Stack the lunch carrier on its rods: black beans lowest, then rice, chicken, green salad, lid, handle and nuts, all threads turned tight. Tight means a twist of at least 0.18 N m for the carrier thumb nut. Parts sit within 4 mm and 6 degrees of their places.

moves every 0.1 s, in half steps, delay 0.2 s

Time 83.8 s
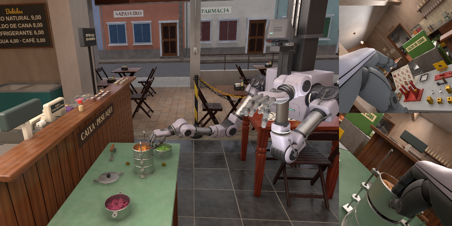C518 R471667585448584486420446474000t515541623i521553625m505551625r488558621l472549610e593652616 L575577453450582472574557536096t515512623i526395624m505394625r484394622l460398603e623629489

R500502500
hold
hold
R500502500500500500500t502522490i499486493m500491495r500498499
R498502500500498500500t501508497i500495498m500497498r500499500
Rt500499500i500501500m500501500r500501500
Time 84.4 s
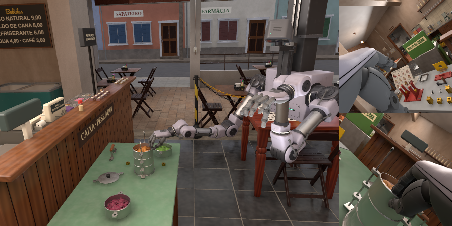C518 R471668585448584486420446475000t515541623i521553625m505551625r488558621l472549610e593652616 L574577453450582472574557536096t515512623i526395624m505394625r484394622l460398603e623629489

Rl500501500
Rt500499500m500501500r500501500l500502500
Ri500500499r500501500
R500500500t499497500i500502500m500503500r500503500l499504500
R500496502500502500500t499493500i501507500m500508500r499507500l498510501
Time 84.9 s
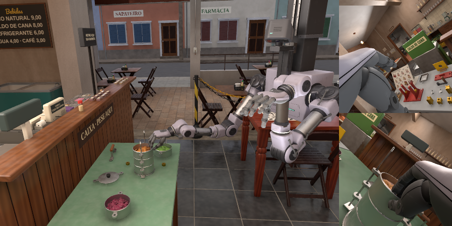C518 R471668585448584485420446474001t515538623i521556625m505553625r488559621l471550610e593652616 L574577453450582472574557536096t515512623i526395624m505394625r484394622l460398603e623629489

R505476507t500488500i501512500m500512500r499510500l497512501
R512460521500504498500t500489501m500511500r499510500l497513500
R528466551500508498500t501494501m500507500r499506500l498508499
R543486580500510498500i500501500r500502500l499505499
R553506595502510496500r500499500l499503499
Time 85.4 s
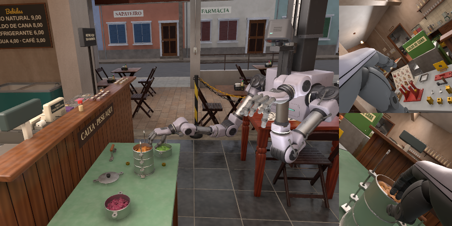C518 R472664588448585486419447475023t515528624i522566625m505564625r487569621l469563610e593653618 L574577453450582472574557536096t515512623i526395624m505394625r484394622l460398603e623629489

R553518595502512496500r500498500
R551522591500512496500r500497500l500501500
R551524593500512496500
R551528593500512496500
R549534591500512496500
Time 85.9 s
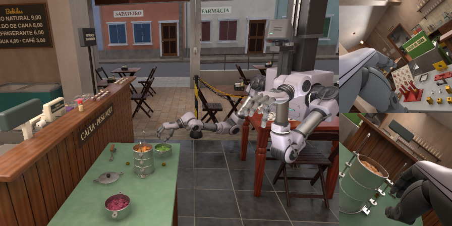C518 R486665612450586492415449484027t515526624i522567625m505567625r487570621l467569609e606658641 L574577453450582473574557536096t515512623i526395624m505394625r484394622l460398603e623629489

R543550580500510498500
R533564563500508498500
R520564536
R507550511
R500528500
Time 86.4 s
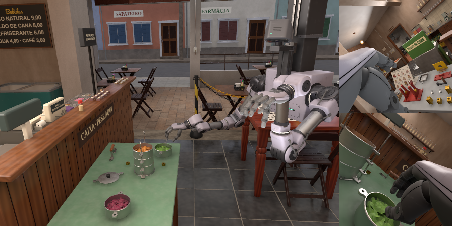C518 R499677634452587496413452493027t515526624i522567625m505567625r487568621l467569609e620655664 L575577453450582473574557536096t515512623i526395624m505394625r484394622l460398603e623629489

hold
R500500500
hold
R500502500
R500516500
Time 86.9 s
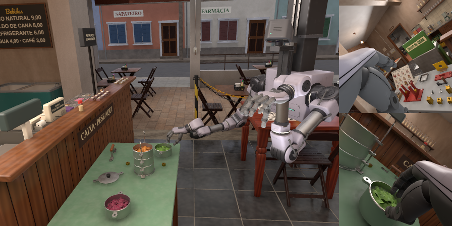C518 R499684636452588497413452493027t515526624i522567625m505567625r487568621l467569609e622656663 L574577453450582472574557536096t515512623i526395624m505394625r484394622l460398603e623629489

R500530500
R500534500
R500532500
R498530500
R500524500
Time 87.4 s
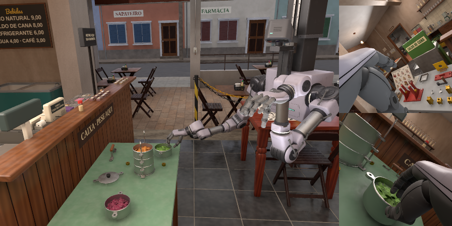C518 R499690636452588497413452493027t515526624i522567625m505567625r487568621l467569609e622657660 L574577453450582472574557536096t515512623i526395624m505394625r484394622l460398603e623629489

R500514500
hold
hold
hold
Rt500504500i500498501m500497500r500498501l501497500
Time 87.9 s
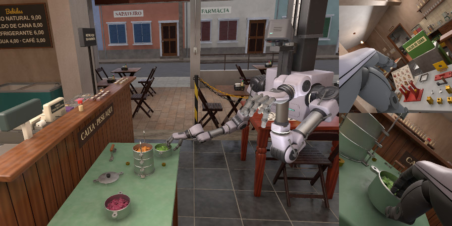C518 R499694636452588497413452493027t515526624i522567625m505567625r487568621l467569609e622658659 L574577453450582472574557536096t515512623i526395624m505394625r484394622l460398603e623629489

Rt500505500i500497501m500495500r500496501l501495500
Rt500505500i500496500m500495500r500496500
Rt500505500i499494500m500495500r501494500l501495500
Rt500505500i499494500m500495500r501494500l501495500
Rt500505500i499494500m500495500l501495500
Rt500505500i499493500m500495500r501494500l501495500
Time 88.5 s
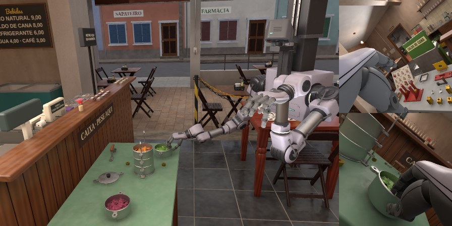C518 R499694636452588497413452493013t515533625i522561626m505560625r488561622l469561609e622658659 L574577453450582472574557536096t515512623i526395624m505394625r484394622l460398603e623629489

Rt500505500i499494500m500495500r500499499l501495500
Rt500505500i499493500m500495500l501495500
Rt500500499m500495500l501495500
Rt501513495i499491496m500498498r500498499l501494500
Rt503526488i499484492m500496496r500497499
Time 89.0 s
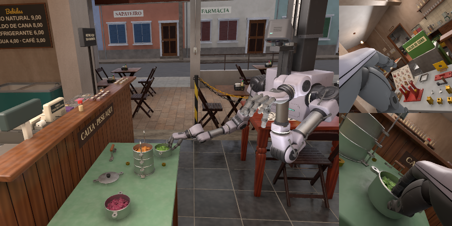C518 R499694636452588497413452493002t515537625i521555627m505553626r488560621l471554609e622658659 L574577453450582472574557536096t515512623i526395624m505394625r484394622l460398603e623629489

Rt503527488
Ri499487495m500495498
R500484500t503523490i499486494r500497499
R500460500
R498432498
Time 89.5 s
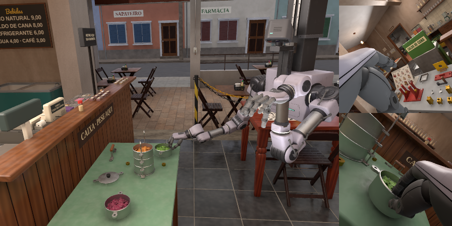C518 R499694636452588497412452493000t515541623i521553626m505553624r488559621l471549609e622658659 L574577453450582472574557536096t515512623i526395624m505394625r484394622l460398603e623629489

R495408494t504524489i499485493m500495497r500496499
R490398487t504528487i499483492m500494497
R488394479500498502500t505531484i498481491m500493496r500495498
R482396470t505532483i498480490
R480402464500496500500m500492496r500495498
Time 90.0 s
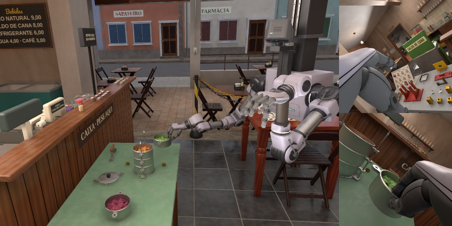C518 R498669633452588496413452493000t515541623i521553625m505552624r488558621l471549609e617653666 L575577453450582472574557536096t515512623i526395624m505394625r484394622l460398603e623629489

R477404458500496500500
R475404457500496502500
R475406455500496502500
R474404453500496500500
R472410449500496500500
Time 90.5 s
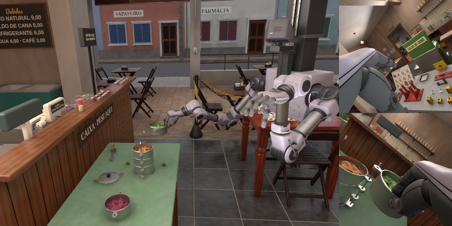C518 R492643622452587495413451490000t515541623i521553625m505552624r488558621l471549609e602652656 L575577453450582472574557536096t515512623i526395624m505394625r484394622l460398603e623629489

R467418443500494502500
R462436434500494502500
R457458422500494502500
R454484413500492500500
R452510411500492500500
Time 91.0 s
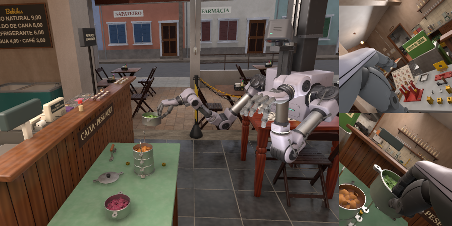C518 R482624605452588492414452485000t515541623i521553625m505552624r488557621l471549609e585647630 L574577453450582472574557536096t515512623i526395624m505394625r484394622l460398603e623629489

R457538422500494502500
R467564437500494502500
R480570462
R490562485
R498540496498500502500
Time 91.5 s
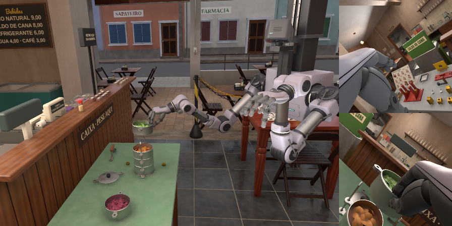C518 R471635586453588490414452480000t515541623i521553625m505552624r488557621l471549609e583644612 L575577453450582472574557536096t515512623i526395624m505394625r484394622l460398603e623629489

R500514502
hold
hold
Rt505531484m500493497
R500502500502498500500
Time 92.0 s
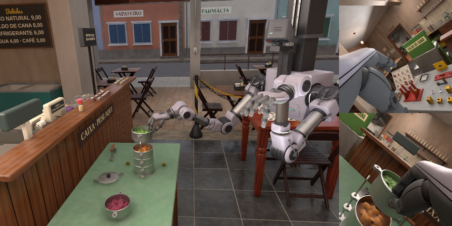C518 R471640586453588489415452480000t515541623i521553625m505552624r488557621l471549609e585646612 L574577453450582472574557536096t515512623i526395624m505394625r484394622l460398603e623629489

R498506500504494498500
R498510500504492496500
R498514500504494496500
R498514500504496498500
hold
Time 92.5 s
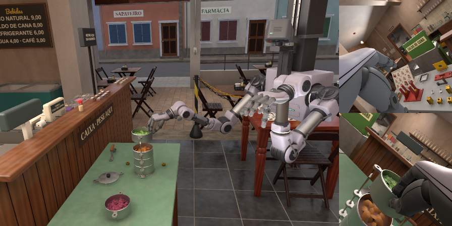C518 R471643586456589489414455475000t515541623i521553625m505552624r488557621l471549609e584645613 L574577453450582472574557536096t515512623i526395624m505394625r484394622l460398603e623629489

hold
hold
R500500500
R500504498500500500500
R500508498
R500508498
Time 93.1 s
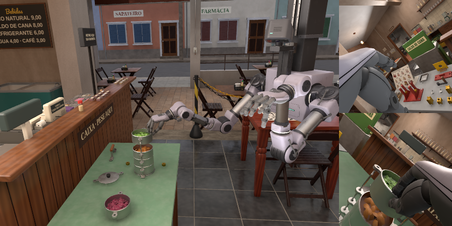C518 R471644586457590490414456474000t515541623i521553625m505552624r488557621l471549609e584645613 L575577453450582472574557536096t515512623i526395624m505394625r484394622l460398603e623629489

R500510500
R500510500
R500508500
R500506500
R500506500
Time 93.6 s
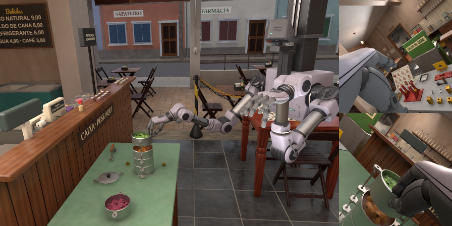C518 R471647585457590490414456474000t515541623i521553625m505552624r488557621l471549609e585646613 L575577453450582472574557536096t515512623i526395624m505394625r484394622l460398603e623629489

Rt505530485i498479490m500494497r500495498
hold
hold
R498498502500502500500
R498500502
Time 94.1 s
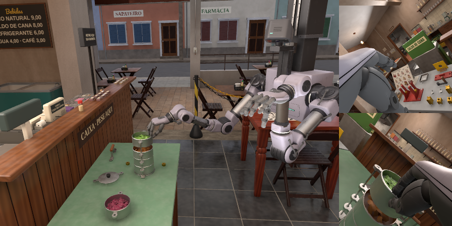C518 R471648585457590490414456474000t515541623i521553626m505552624r488557621l471549609e585646613 L574577453450582472574557536096t515512623i526395624m505394625r484394622l460398603e623629489

R500506500
R500512500
R500510500
hold
hold
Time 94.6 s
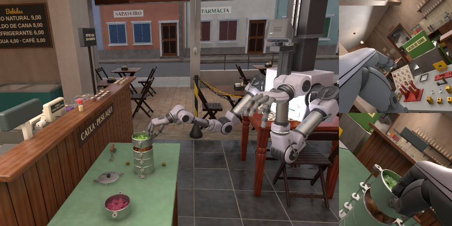C518 R471650586457590490414456474000t515541623i521553626m505552625r488557621l471549609e586646613 L575577453450582472574557536096t515512623i526395624m505394625r484394622l460398603e623629489

hold
hold
R500500502
hold
R500500500
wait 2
R500492500502500500500
R500484500
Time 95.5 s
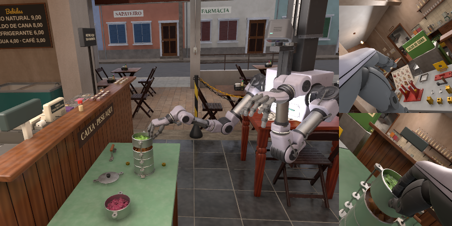C518 R471650586457590490414456474000t515541624i521553626m505552625r488557621l471549609e586646613 L574577453450582472574557536096t515512623i526395624m505394625r484394622l460398603e623629489

R500486500
hold
hold
R498498500500498498500
R498498498500496496500
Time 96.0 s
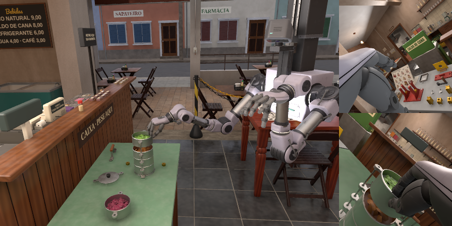C518 R471648586458590491414457474000t515541624i521553626m505552624r488557621l471549609e585646613 L575577453450582472574557536096t515512623i526395624m505394625r484394622l460398603e623629489

R498506500
R500514500
R502512500500500500500
hold
Ri498478489r500495498
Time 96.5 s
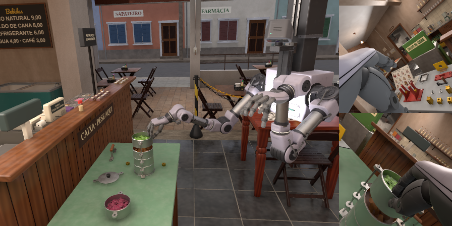C518 R471650586460591490413459473000t515541624i521553626m505552624r488557621l471549609e584645613 L574577453450582472574557536096t515512623i526395624m505394625r484394622l460398603e623629489

hold
hold
R500506500
R498512500500500500500
R498518500
R498516500502500500500
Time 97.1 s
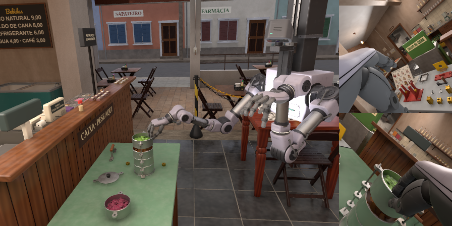C518 R471651585460591490413459473000t516541624i521553626m505552624r488557621l471549609e585646614 L574577453450582472574557536096t515512623i526395624m505394625r484394622l460398603e623629489

R500516500
R500512500500500500500
R500508500
R498502500500500500500
hold
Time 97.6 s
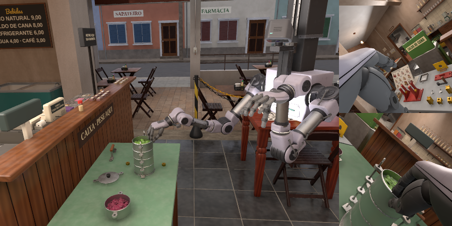C518 R471656585461592491413460472000t516541624i521553626m505552624r488557621l471549609e585646613 L574577453450582472574557536096t515512623i526395624m505394625r484394622l460398603e623629489

hold
R500502500500498500500t503523490i499483492m500496498r500496498
Rt501508498i500494498m500499500r500499499
Rt500499500i500501500m500501500r500501500
Rl500501500
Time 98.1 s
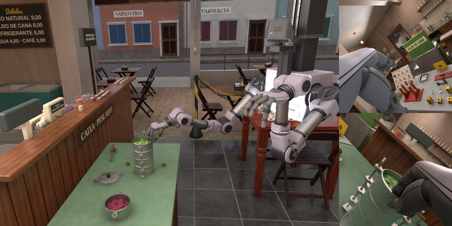C518 R470656585461592491413460472000t515541624i521553626m505552624r488556621l471549609e585646614 L574577453450582472574557536096t515512623i526395624m505394625r484394622l460398603e623629489

Rm500501500r500501500l500502500
Rt500500499i500500499m500501500r500501500
Rt500497500i500502500m500503500r500503500l499504500
R500496500t500493500i501509500m500508500r499507500l498509501
R500476500t500487500i501514499m500511500r499510501l498512500
R502454502t500488500i501512499m500513500r499511501l497512500
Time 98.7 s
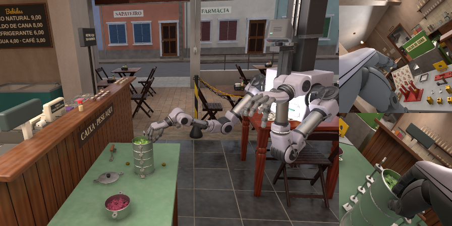C518 R470656586461592491413460471002t516538624i521555626m505554624r488559621l471552609e585646614 L574577453450582472574557536096t515512623i526395624m505394625r484394622l460398603e623629489

R507430507500494498500t500488501i501510500m500512501r499512501l497514499
R512418515502484496500t500490501i501509501m500511501r499512500l498511500
R519432524503476494500r499508500l498510500
R525460529503470492500r500503500
R532480531501466492500r500499500
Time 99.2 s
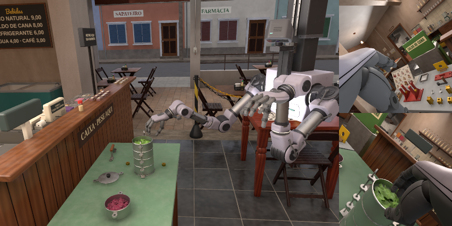C518 R472640587463592488415462464039t515520625i523574626m505573625r486578622l467572609e580642618 L574577453450582472574557536096t515512623i526395624m505394625r484394622l460398603e623629489

R530494531503466492500r500498500
R530500531503466492500r500497500
R525502527503470494500
R521502522501476494500
R514500515502484496500
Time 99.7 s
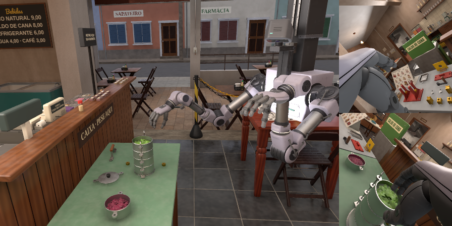C518 R481636595475595482427469439043t515518625i523576626m505575625r487577622l466576609e578639636 L574577453450582472574557536096t515512623i526395624m505394625r484394622l460398603e623629489

R507500507500492498500
R502500502
hold
hold
B501499502
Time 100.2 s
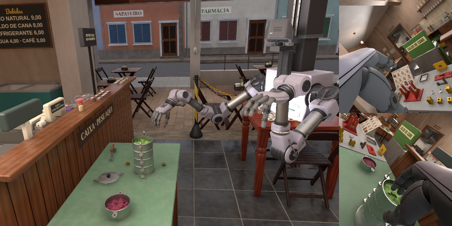C518 R484636598479596480433471431043t515518625i523576626m505575625r487576622l466576609e577637641 L574577453450582472574557536096t515512623i526395624m505394625r484394622l460398603e623629489

B504493506
B508484512
B512476518
B516468524
B519461529
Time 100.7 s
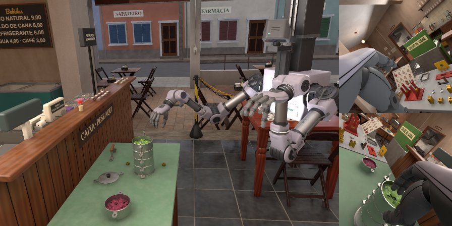C518 R480636596480596480435471430043t515518625i523576626m505575625r487576622l466576609e573637641 L574577454451582471573557537096t515512623i526395624m505394625r484394622l460398603e622629490

B523455534
B526450539
B528447542
B529444544
B531440546
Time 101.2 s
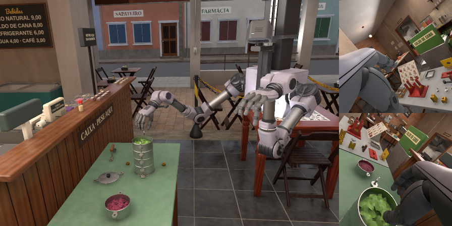C518 R455636586483596477446471421043t515518625i523576626m505575625r487576622l466576609e540637644 L568577459455582465567557547096t515512623i526395624m505394625r484394622l460398603e611629502

B532440547
B533439548
B532440546
B531442545
B529445543
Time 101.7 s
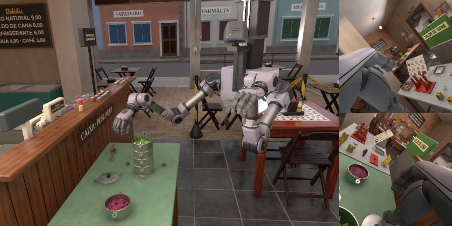C518 R426636568487596474461471413043t515518625i523576626m505575625r487576622l466576609e499637640 L561577463463582457558557559096t515512623i526395624m505394625r484394622l460398603e594629514

B526450539
R504502500500500500500 B523455535
B520461530
B516468525
B513474520
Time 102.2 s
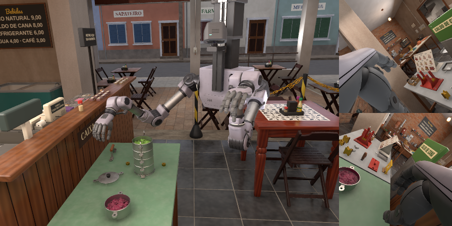C518 R407636552491596473473471408043t515518625i523576626m505575625r487576622l466576609e472637634 L554577466469582453549557566096t515512623i526395624m505394625r484394622l460398603e582629520

B509482514
B505490508
hold
R504502500
hold
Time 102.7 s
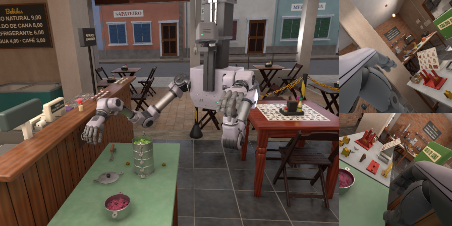C518 R400636544492596472478471407043t515518625i523576626m505575625r487576622l466576609e458637629 L551577466472582451545557569096t515512623i526395624m505394625r484394622l460398603e575629522

hold
hold
hold
R501520512502492500500
R503542526504482500500
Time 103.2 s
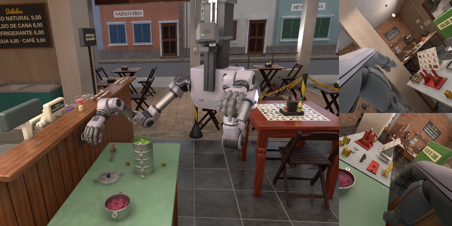C518 R400636544492596472478471407043t515518625i523576626m505575625r487576622l466576609e458637629 L552577466472582451546557569096t515512623i526395624m505394625r484394622l460398603e575629522

R505562540506472497500
R507574547508466497500
R508584551510464499500
R507586547508466499500
R507594541508470499500
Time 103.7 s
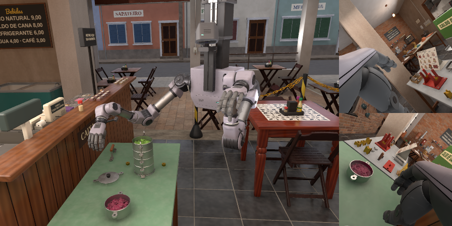C518 R402654555500597478503478403043t515518625i523576626m505576625r487576622l466576609e456638640 L552577467471582451546557569096t515512623i526395624m505394625r484394622l460398603e575629522

R506598534506476499500
R504602522504484500500
R502600514504490500500
R501576506
R500550502
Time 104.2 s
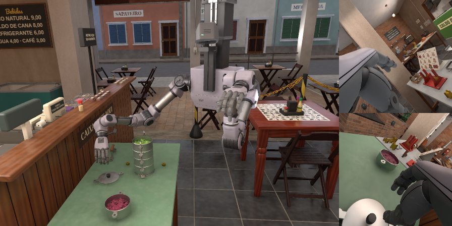C518 R404681563505598483522482404043t515518625i523576626m505576625r487576622l466576609e458640641 L552577467472582451546557569096t515512623i526395624m505394625r484394622l460398603e575629522

R500526502500500502500
hold
hold
hold
hold
hold
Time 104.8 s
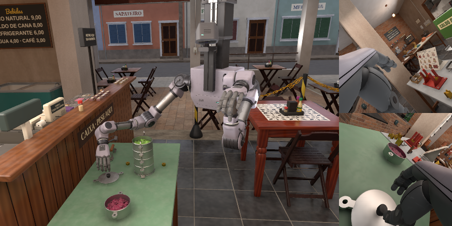C518 R404688564504598483523483404043t515518625i523576626m505576625r487576622l466576609e460641640 L552577466472582451546557569096t515512623i526395624m505394625r484394622l460398603e575629522

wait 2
R500516500
R500532500
R502538500
R500536500
R500530500
R500524500
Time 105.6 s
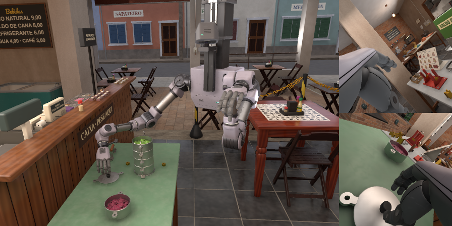C518 R404694564504598483523482404043t515518625i523576626m505576625r487576622l466576609e461642637 L552577466472582451546557569096t515512623i526395624m505394625r484394622l460398603e575629522

R500516500
hold
hold
hold
Rt500502500i500497500m500498500r500498500l500499500
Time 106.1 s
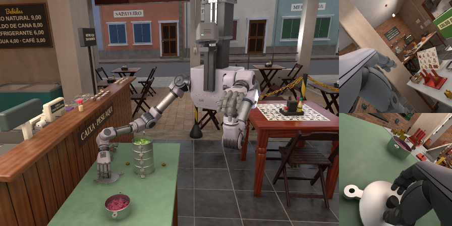C518 R404699563504598483523483404043t515518625i523576626m505576625r487576622l466576609e461642636 L552577466472582451546557569096t515512623i526395624m505394625r484394622l460398603e575629522

Rt500506500i499494500m500495500r500495500l501496500
Ri499493500m500495500
Rt499505500i499493500m500495500r500495500l501496500
Rt500505500i499493500m500495500r500495500l501496500
Rt500505500i499493500m500495500r500495500l501495500
Rt500505500i499493500m500495500r500495500l501495500
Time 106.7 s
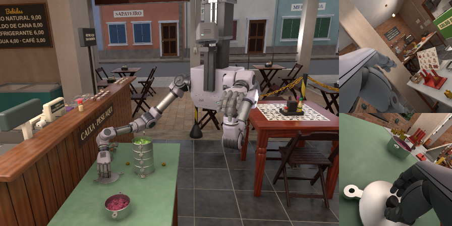C518 R404699564504598483523483404030t515524625i522568626m505570625r487570622l467572609e461642636 L552577466472582451546557569096t515512623i526395624m505394625r484394622l460398603e575629522

Rt500505500i499493500m500495500r500495500l501495500
Rt500505500i499493500m500495500r500495500l501495500
Rt500500499i500498499m500495500r500495500l501495500
Rt500500499m500495499r500495500l501495500
Rt501510498i499491498m500498499r501494500l501494500
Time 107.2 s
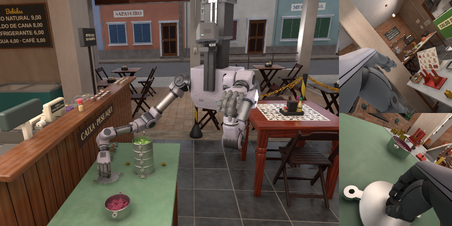C518 R404699563504598483523482404018t515528625i522560627m505561626r488562622l469563610e461642636 L552577466472582451546557569096t515512623i526395624m505394625r484394622l460398603e575629522

Rt502524493i499485496m500497498r501492500l502492500
Rt503532489i498482494m500495497
R500496500t503529489m500493497
R500474500t505528489i498481492
R500448500m500491496
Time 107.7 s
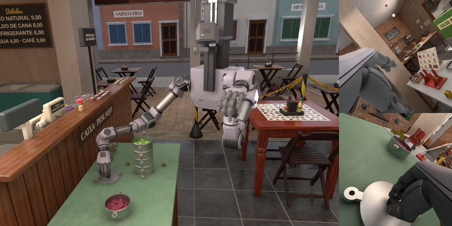C518 R404698564504598483523483404014t513531624i521559627m505562625r489552622l470554610e461642636 L552577466472582451546557569096t515512623i526395624m505394625r484394622l460398603e575629522

R498422500t506528489i498480492m500490496
R498404500t506532487i498478491
R498394500t506535485i498476490m500488495
R500392500t507536484i498476489
R500392500
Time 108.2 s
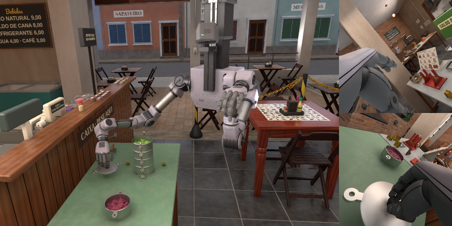C518 R404680564504598483523483404014t513531624i521559627m505562626r489552622l471554610e459641641 L552577466471582451546557569096t515512623i526395624m505394625r484394622l460398603e575629522

R500396500
R498394500
R498396500
R498396500
R500404500
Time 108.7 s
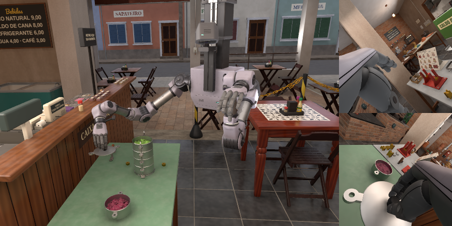C518 R404648564504598483523483404014t513531624i521558627m505561625r489552622l471554610e451631644 L552577466472582451546557569096t515512623i526395624m505394625r484394622l460398603e575629522

R500424498
R500450498
R500474500t508536483
hold
hold
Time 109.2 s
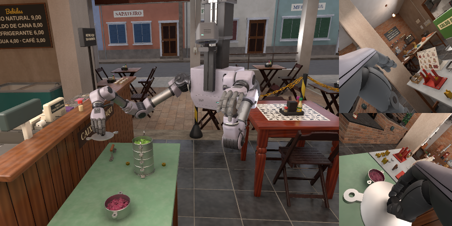C518 R404630564504598483523483404014t513531624i521558627m505561625r489552622l471554610e447625641 L552577466472582451546557569096t515512623i526395624m505394625r484394622l460398603e575629522

hold
hold
B495499502
B485497506
B474495511
B465493515
